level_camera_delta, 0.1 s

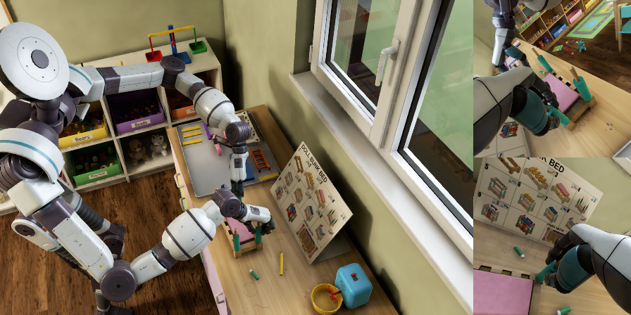R 18 1429 1008, -1 100 2, 100 1 10, 16, tips 21 40 153, 34 76 154, 9 75 154. L -61 1430 1220, 1 100 -1, -5 1 100, 15, tips 22 -40 152, 33 -74 154, 8 -76 154. Base. Camera 1564, -3 71 70, 100 5 0

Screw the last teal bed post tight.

R501498501499545500484t502512496i499494498m500494498 L500501498500546500486t500486496i499506498m500506498 B500500500
